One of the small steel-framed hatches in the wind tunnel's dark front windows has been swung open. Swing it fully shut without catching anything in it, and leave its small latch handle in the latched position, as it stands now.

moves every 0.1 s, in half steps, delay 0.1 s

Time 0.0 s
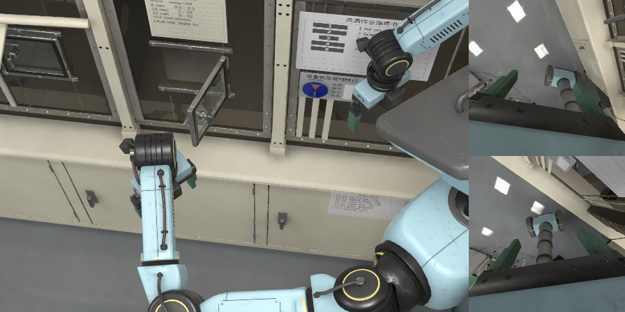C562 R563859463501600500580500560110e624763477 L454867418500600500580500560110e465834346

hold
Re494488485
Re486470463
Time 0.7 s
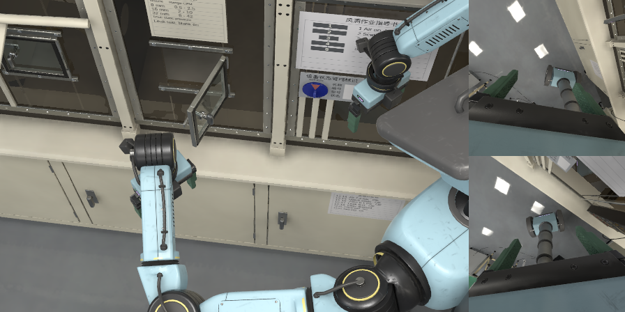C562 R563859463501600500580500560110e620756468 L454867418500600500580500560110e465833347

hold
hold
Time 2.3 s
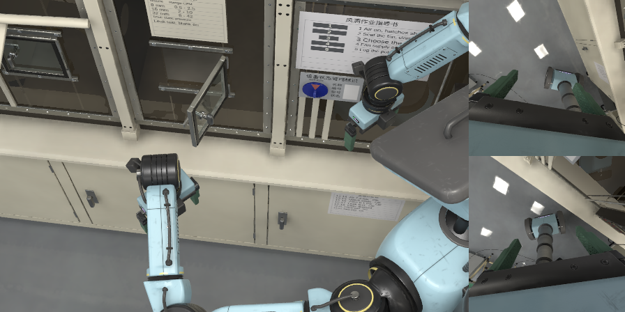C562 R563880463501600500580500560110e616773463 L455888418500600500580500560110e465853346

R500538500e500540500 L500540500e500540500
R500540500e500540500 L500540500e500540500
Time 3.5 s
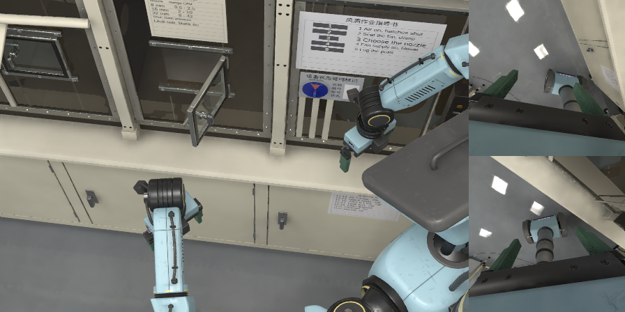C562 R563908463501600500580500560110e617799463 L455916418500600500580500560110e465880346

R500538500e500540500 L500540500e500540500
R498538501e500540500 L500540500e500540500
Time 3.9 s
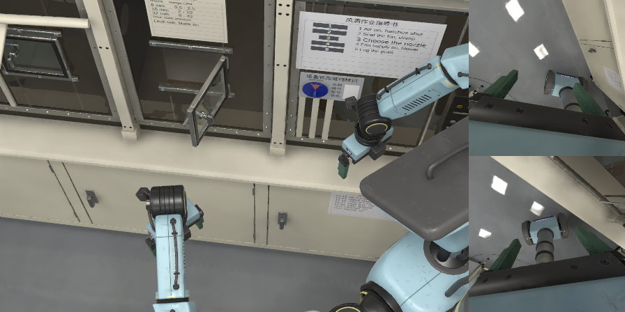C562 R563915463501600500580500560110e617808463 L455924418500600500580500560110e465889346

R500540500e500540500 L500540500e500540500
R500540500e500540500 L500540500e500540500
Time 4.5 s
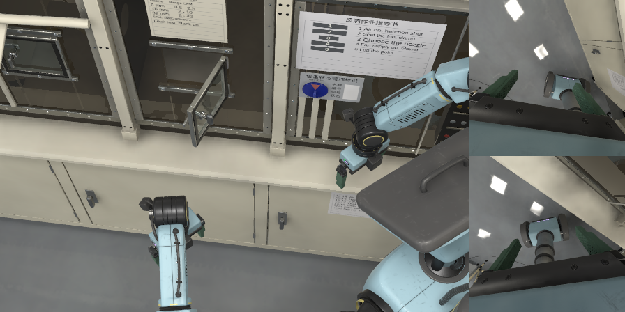C562 R563929463501600500580500560110e617822463 L455937418500600500580500560110e465902346

R500524500e507530497 L500522500e499530503
R500516500e504520499 L500514500e500520500
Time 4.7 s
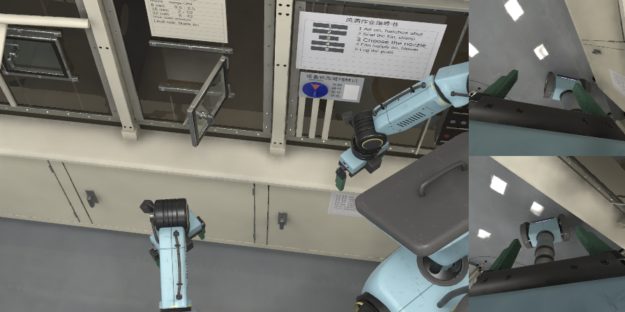C562 R563933463501600500580500560110e617826463 L455941418500600500580500560110e465906346

L500508500
hold
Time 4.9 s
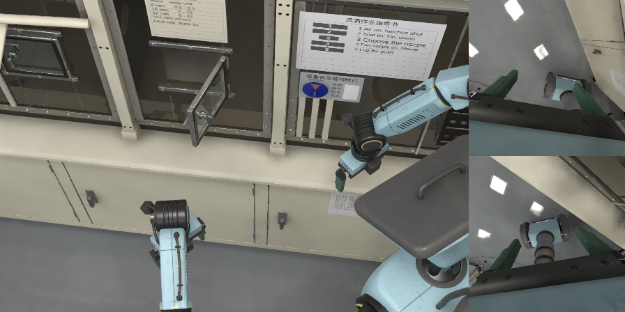C562 R563934463501600500580500560110e618828463 L455942418500600500580500560110e465908347

hold
hold
hold
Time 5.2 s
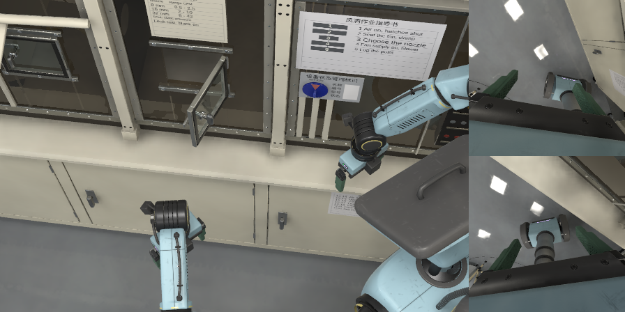C562 R563934463501600500580500560110e618828463 L455942418500600500580500560110e465909347

L503496514507500506460e499492496
L508490531516498513460e497486499
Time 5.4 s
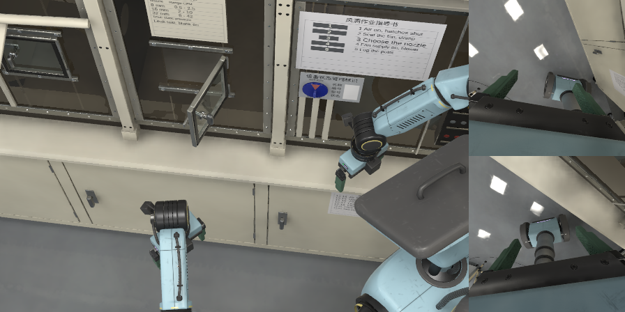C562 R563934463501600500580500560110e618828463 L455942418500600500580500560110e465909347

L514484546522498517460e498490501
L517480556525498520460
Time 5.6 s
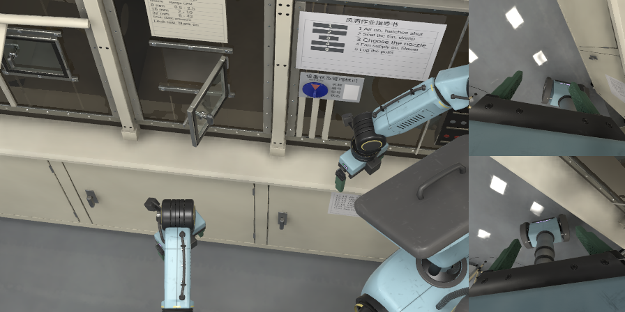C562 R563934463501600500580500560110e618828463 L456941423494600507579501561086e464907346

L519478561526498524461
L519474561527498526500
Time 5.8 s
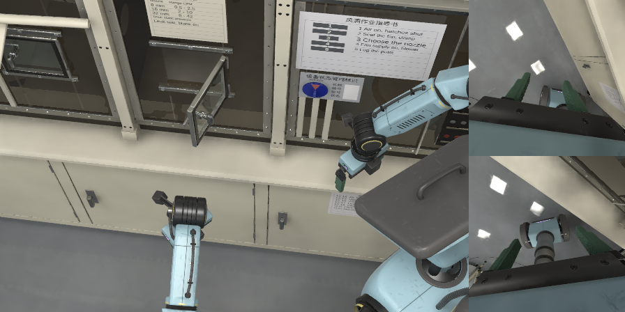C562 R563934463501600500580500560110e618828463 L458938429485597517579501562057e464907347

L521470560526498524500
L523470560526498524500
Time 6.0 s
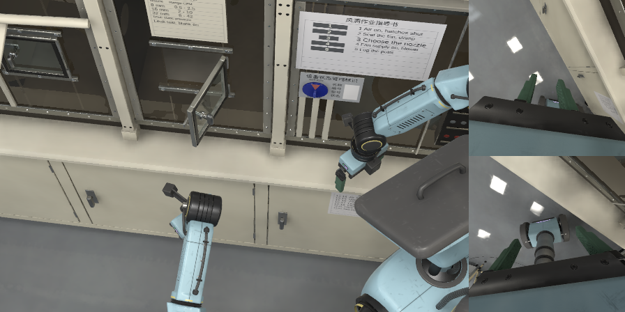C562 R563934463501600500580500560110e618828463 L460935436476593527578502563040e464907349

L524468557525496527500
L524466555525496527500
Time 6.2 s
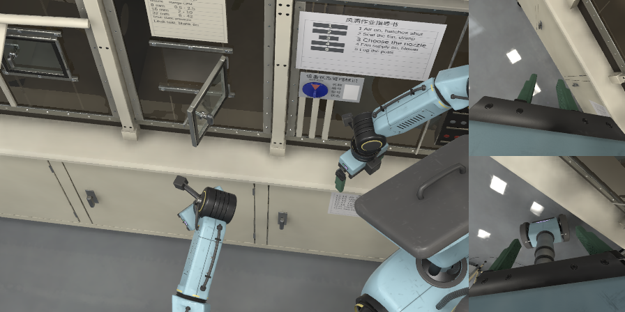C562 R563934463501600500580500560110e618828463 L463932442467587536577503564040e465908352

L525466554526498524500
L525466553526498524500
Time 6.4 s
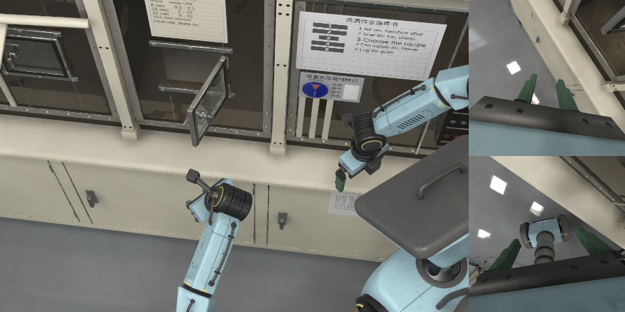C562 R563934463501600500580500560110e618828463 L465929447460582541576504565040e465908356

L526464550526496524500
L527464547526496524500
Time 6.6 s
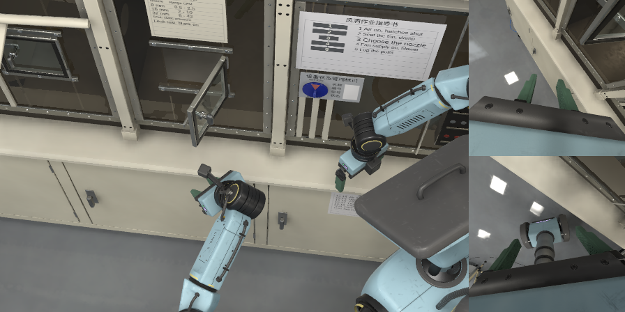C562 R563934463501600500580500560110e618828463 L468924454451571551574504567040e466909360

L528462545526496524500
L529460542525496525500e510500543
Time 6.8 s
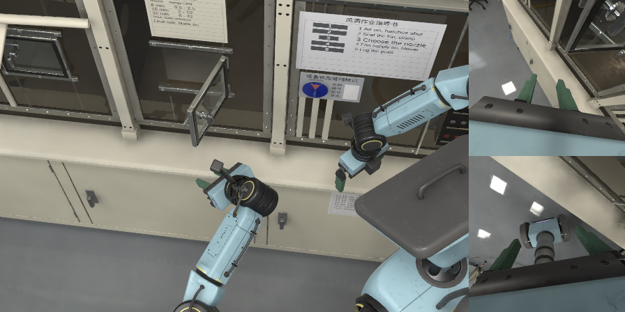C562 R563934463501600500580500560110e618828463 L472920459444561557573504568040e467910365

L529458540525494525500e511494545
L530458538525492525500
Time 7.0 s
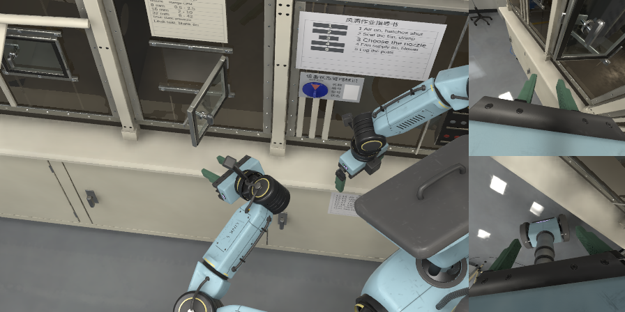C562 R563934463501600500580500560110e618828463 L475915464438549561571504570040e468910370

L528458534525490525500
L528456532525488525500e526510556
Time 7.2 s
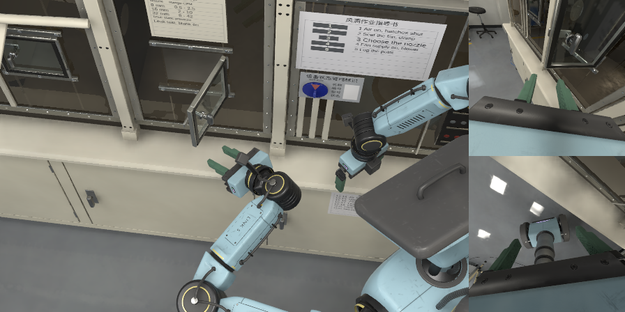C562 R563934463501600500580500560110e618828463 L478912467433540562569504572040e470910375

L524456529522484524500
L519460527520480524500
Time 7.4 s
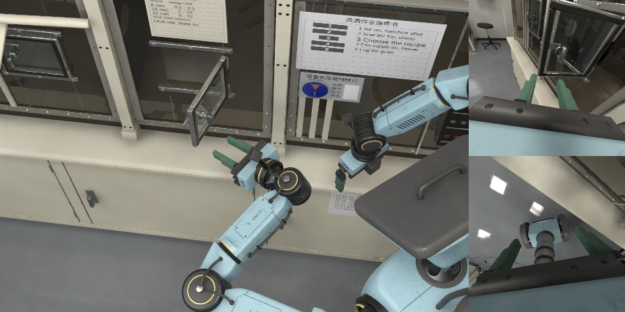C562 R563934463501600500580500560110e618828463 L481905471426525562564503576040e473911381

L508462525519478522500
L497468520516478519500
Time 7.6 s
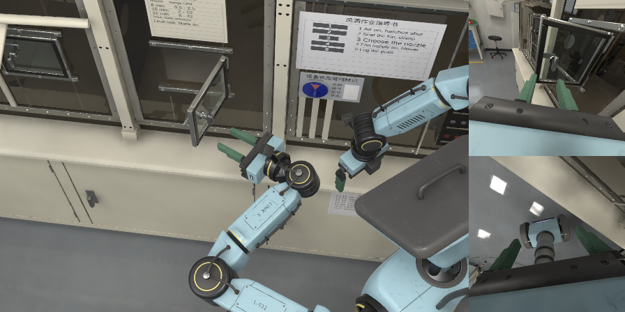C562 R563934463501600500580500560110e618828463 L483901474419513557558502582040e476911388

L493478516513482516500
L493488509509488512500
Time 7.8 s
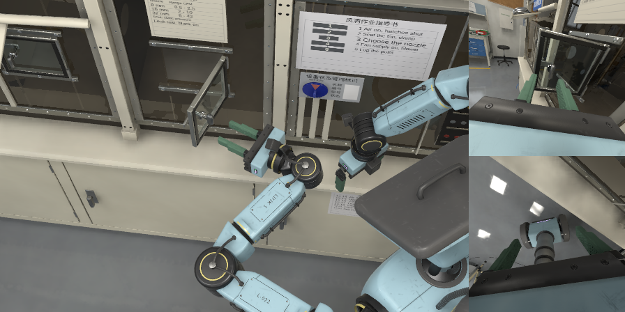C562 R563934463501600500580500560110e618828463 L482898476414504551551501586040e479910393

L495492504
hold
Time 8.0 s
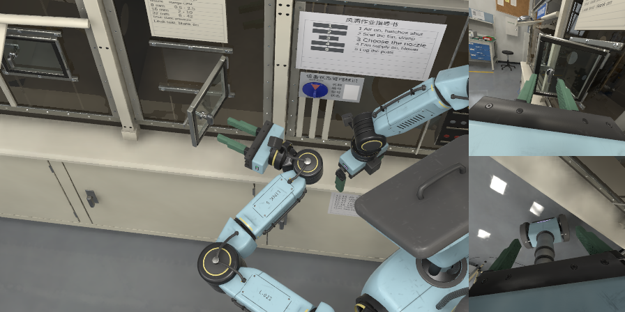C562 R563934463501600500580500560110e618828463 L482897477412500547547500588040e480909395

L500500500
hold
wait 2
